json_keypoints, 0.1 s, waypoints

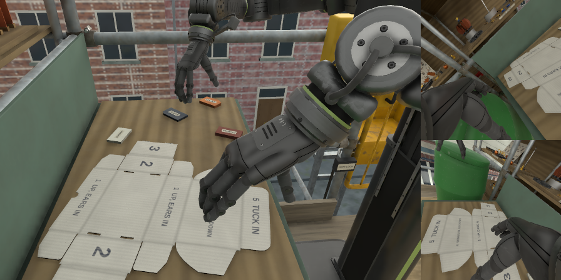R 498 -81 255, -25 13 -96, 75 65 -11, 81, tips 13 -10 103, 18 89 104, 3 90 105, -11 90 102, -24 88 86. L 474 337 303, 0 0 -100, -100 0 0, 81, tips 13 10 103, 18 -89 104, 3 -90 105, -11 -90 102, -24 -88 86. Base. Camera 550 590 559, -9 -83 -56, -99 10 1
{"right": {"points": [528.0, -96.8, 370.2, 460.0, -113.9, 260.6, 535.5, -48.4, 249.6], "thumb": [12.5, -10.4, 103.3], "index": [17.7, 89.0, 104.3], "middle": [3.3, 89.6, 105.3], "ring": [-10.5, 89.9, 102.2], "little": [-23.7, 87.9, 85.8]}, "left": {"points": [473.9, 337.6, 422.8, 423.4, 337.3, 302.9, 524.0, 337.3, 302.7], "thumb": [12.7, 10.4, 103.3], "index": [17.7, -89.1, 104.2], "middle": [3.4, -89.5, 105.2], "ring": [-10.5, -90.1, 102.1], "little": [-23.6, -87.9, 85.7]}, "base": [0.0, 0.0, 0.000]}

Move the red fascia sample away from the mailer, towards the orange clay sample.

{"right": {"points": [510.7, -119.3, 339.6, 446.6, -136.4, 227.6, 515.3, -63.1, 222.3]}, "left": {"points": [473.3, 338.1, 422.6, 422.9, 338.0, 302.7, 523.5, 338.0, 302.6]}, "base": [0.4, -0.4, -0.001]}
